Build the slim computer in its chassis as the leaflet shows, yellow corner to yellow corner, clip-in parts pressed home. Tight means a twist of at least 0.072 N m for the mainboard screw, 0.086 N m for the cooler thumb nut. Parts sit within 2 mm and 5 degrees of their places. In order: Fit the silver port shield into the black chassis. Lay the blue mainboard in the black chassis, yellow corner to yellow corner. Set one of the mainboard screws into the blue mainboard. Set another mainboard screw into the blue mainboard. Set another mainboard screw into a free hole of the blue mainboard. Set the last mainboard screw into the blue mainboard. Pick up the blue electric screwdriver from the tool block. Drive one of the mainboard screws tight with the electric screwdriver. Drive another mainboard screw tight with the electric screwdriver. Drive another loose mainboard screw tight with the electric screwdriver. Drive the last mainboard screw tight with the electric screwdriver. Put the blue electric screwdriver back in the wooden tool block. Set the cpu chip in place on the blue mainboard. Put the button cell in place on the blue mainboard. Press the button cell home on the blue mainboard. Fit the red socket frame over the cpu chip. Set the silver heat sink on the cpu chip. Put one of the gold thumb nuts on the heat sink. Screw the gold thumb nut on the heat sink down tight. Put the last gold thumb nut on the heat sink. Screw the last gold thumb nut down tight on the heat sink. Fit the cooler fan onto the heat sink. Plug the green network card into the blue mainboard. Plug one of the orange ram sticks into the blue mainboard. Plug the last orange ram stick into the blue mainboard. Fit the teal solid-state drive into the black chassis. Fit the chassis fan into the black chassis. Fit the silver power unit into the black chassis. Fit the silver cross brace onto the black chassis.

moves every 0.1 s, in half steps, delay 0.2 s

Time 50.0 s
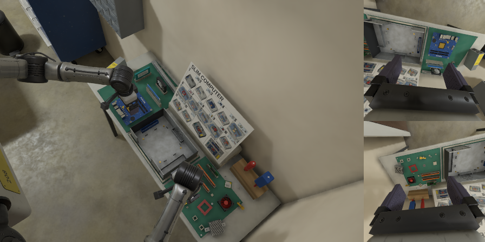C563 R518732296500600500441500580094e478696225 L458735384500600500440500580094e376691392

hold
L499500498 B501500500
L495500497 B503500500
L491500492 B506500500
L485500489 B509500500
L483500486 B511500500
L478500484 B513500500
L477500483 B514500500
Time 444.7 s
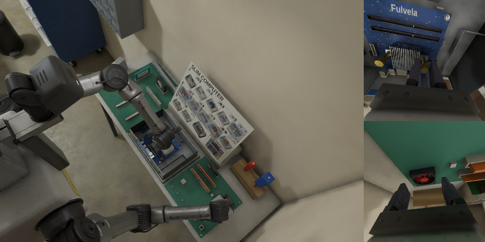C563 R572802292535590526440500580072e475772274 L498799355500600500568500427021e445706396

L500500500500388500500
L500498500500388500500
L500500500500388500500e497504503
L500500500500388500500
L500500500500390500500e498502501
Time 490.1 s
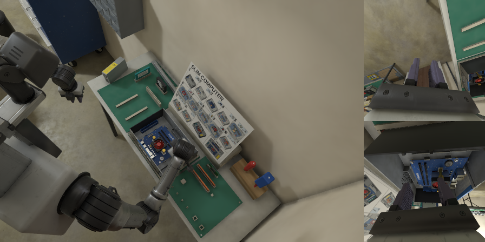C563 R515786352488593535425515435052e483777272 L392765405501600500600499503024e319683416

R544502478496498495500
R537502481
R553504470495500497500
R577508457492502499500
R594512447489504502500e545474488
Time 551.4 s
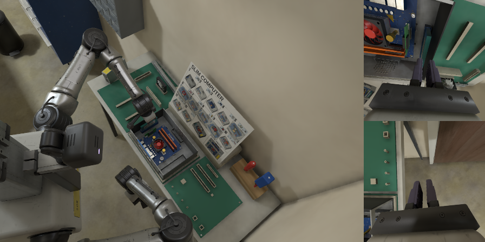C563 R481790291541582460429500429013e511713257 L477785392509599511439497579013e420708441

L504500526498500501540e477518507
L508500554497500503540
L508502586495500504540
L513502603495502504540
L515502612495500504540
L516502613494500505540
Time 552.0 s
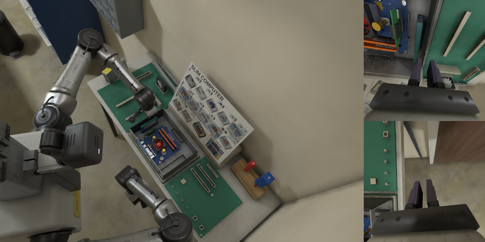C563 R481790291541582460429500429013e511713257 L478785402507599509439498579021e412711443

L516502613494500505540
L516502613495502504540e494498500
L515502612495502504537
L515500606495500504500
L511500586497500505500
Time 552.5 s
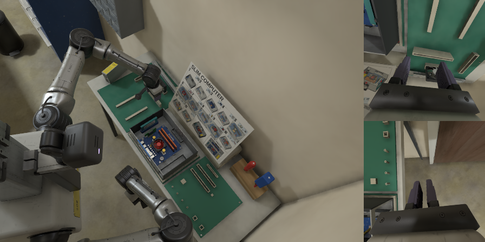C563 R481790291541582460429500429013e511713257 L482786432503600503439499579064e405712444

L508500562
L505502533
L501502510500500500500
L500500500
hold
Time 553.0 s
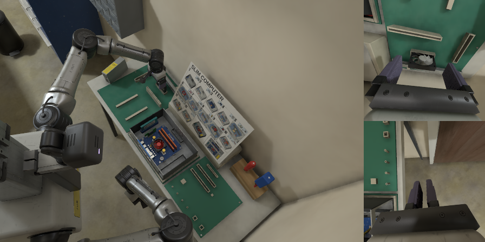C563 R481790291541582460429500429013e511713257 L485786452500600500440500580092e408712444

hold
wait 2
L508514503
L516530510
L518536511
L514534509
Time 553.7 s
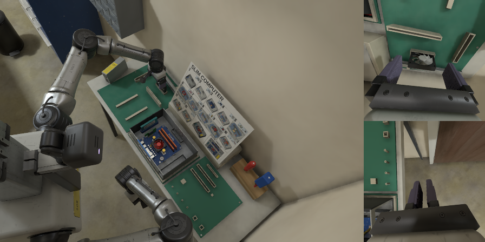C563 R481790291541582460429500429013e511713257 L485787452500600500439500580092e409713444

L507528505
L503524503e512502495
L501522502e510502499
L500520500e507504499
L499514498e506504500
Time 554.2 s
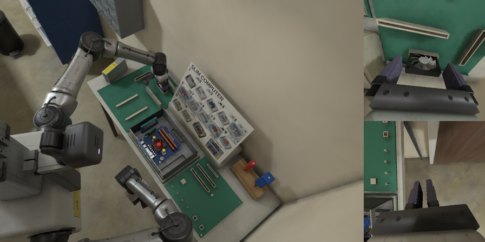C563 R481790291541582460429500429013e511713257 L488795454500600500440500580092e415715443

hold
L501500502
hold
L500500500500500500492
hold
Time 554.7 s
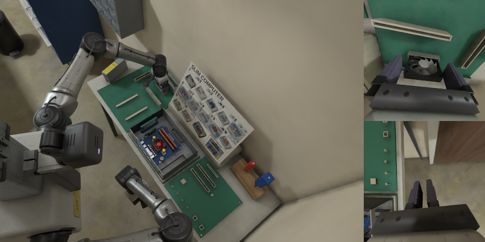C563 R481790291541582460429500429013e511713257 L488798454500600500440500580092e416715442

hold
hold
L500500500500500500492
L500500500500500500492
L500500500500500500492
hold
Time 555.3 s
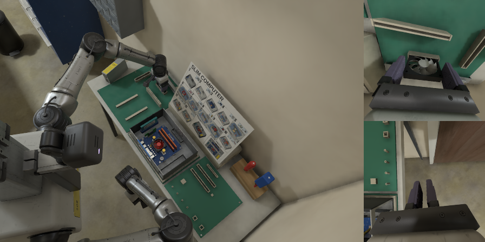C563 R481790291541582460429500429013e511713257 L488798454500600500440500580080e416715442

L500496500
L500472500
L500442500
L501410502
L500392500
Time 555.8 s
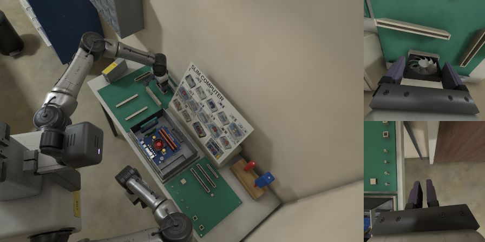C563 R481790291541582460429500429013e511713257 L488794454500600500439500580079e415715442

L502380493e476468503
L506384482e484468500
L516404454e500470497
L524428424e515474495
L532462400e530478492
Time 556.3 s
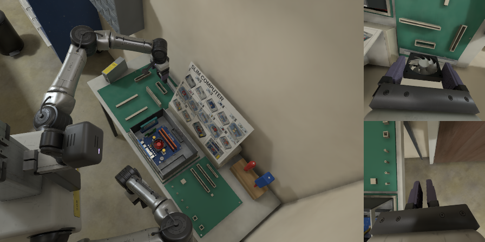C563 R481790291541582460429500429013e511713257 L489766451500600500439500580079e409708443

L536486389e539480490
L536498383e549482486
L536500383e556480483
L536500383
L536500386
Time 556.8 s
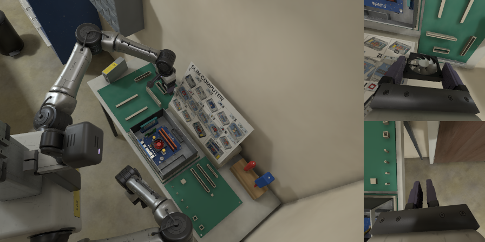C563 R481790291541582460429500429013e511713257 L498758424500600500440500580079e417702441

L536500386
L536502386e575482464
L536508386e575480458
L534520393
L526552417
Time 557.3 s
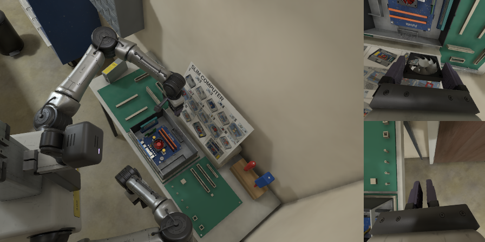C563 R481790291541582460429500429013e511713257 L507759394500600500440500580079e435698434

L518584445
L509602474
L502596493e525544489
L498578501e512530495
L500558503
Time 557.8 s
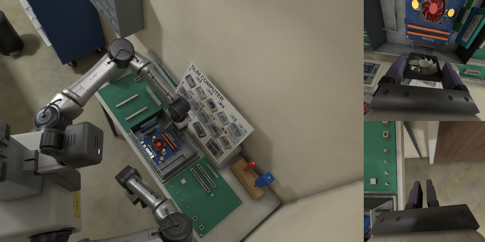C563 R481790291541582460429500429013e511713257 L512774378499600500440499580079e451703425

L501532502
L500510500
hold
hold
hold
hold
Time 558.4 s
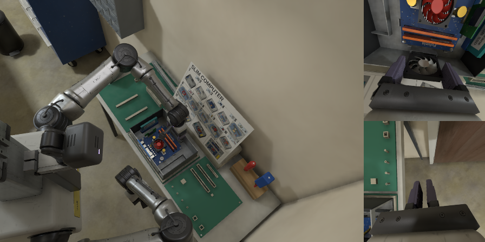C563 R481790291541582460429500429013e511714257 L512787378500600500440500580079e453708424

hold
L495504497512500484500
L489510494523498469500
L488514492522500468500
L492514494516500478500
L497512497509500489500
L500512500
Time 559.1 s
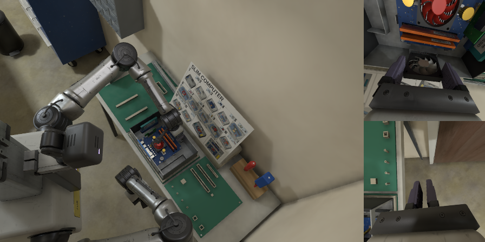C563 R481790291541582460429500429013e511714257 L511789377516598512439500579079e453707424

L501510502
L501506502
L499502498
L496502498
L495500497
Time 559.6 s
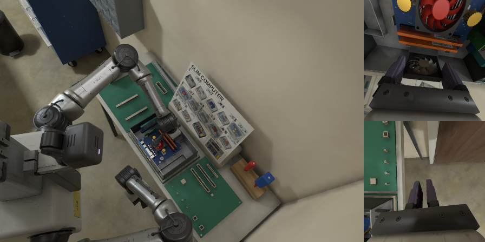C563 R481790291541582460429500429013e511714257 L510792377520597516439500579079e453709424

L495500497498500501500
L500498500494500508500
L503498503488500516500
L508500506483500523500e505494496
L509502508481500524500e506498495
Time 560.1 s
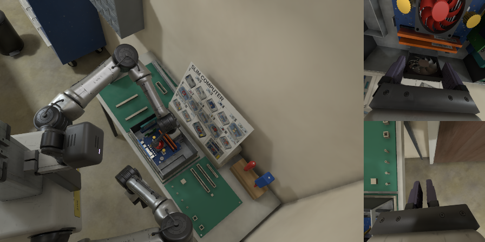C563 R481790291541582460429500429013e511714257 L510792377519597514439500579079e453709424

L509502508486500520500e506504495
L508504506489500515500
hold
hold
L500498500500500500500
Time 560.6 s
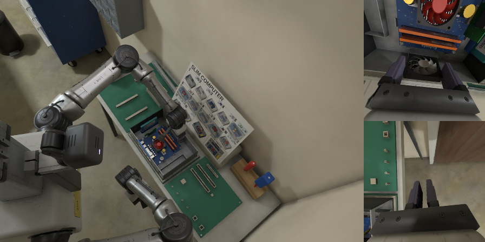C563 R481790291541582460429500429013e511714257 L512792378501600501439500579079e454710423

hold
hold
L501514502
L501528502
L500526500
L499516498
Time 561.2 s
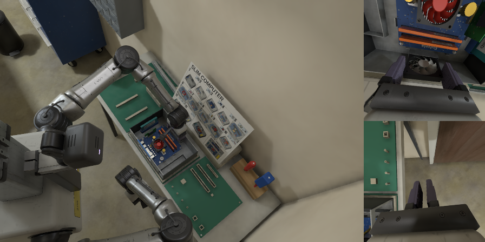C563 R481790291541582460429500429013e511714257 L512793379500600500439500579079e454710423

L500506500
hold
hold
hold
L500500500
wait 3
L500500500500500500510
L500500500500500500505
hold
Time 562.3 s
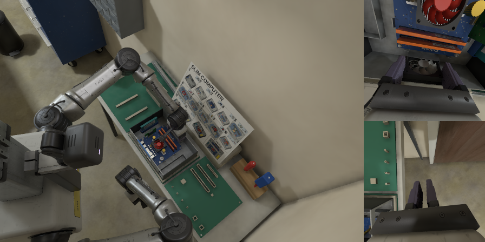C563 R481790291541582460429500429013e511714257 L513797379500600500439500579079e455712423

hold
hold
hold
L500492500
L500470500
L491454508
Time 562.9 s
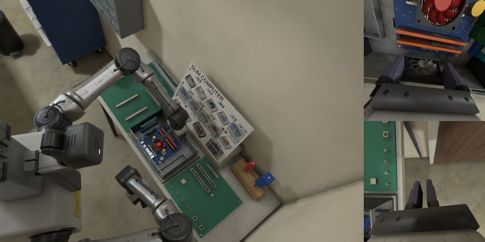C563 R481790291541582460429500429013e511714257 L513797379500600500439500579084e455712423

L472454529499498498500
L448468550499496498500
L428484570497494497500e413492555
L418496579497494497492e392496559
L413498583497494497500
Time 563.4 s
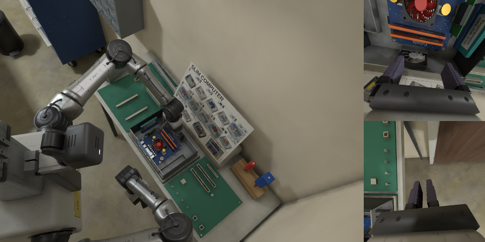C563 R481790291541582460429500429013e511714256 L505787386501600499438501578084e447708429

L414500580497494497500e376526549
L414500580497494497500e371532541
L413500583497494497500
L415500582497492497492
L413498583497492497500
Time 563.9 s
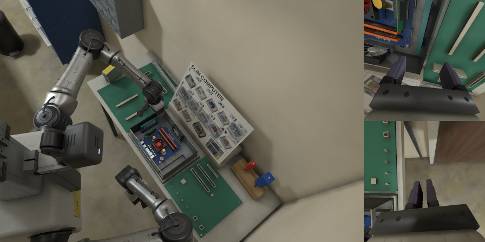C563 R481790291541582460429500429013e511713257 L485787405504600497434505575076e415712442

L413500583497494497492
L415500582497494497500
L415500582497494497492e382530480
L413500583497494497500e387534474
L414500580497494497500e402534469
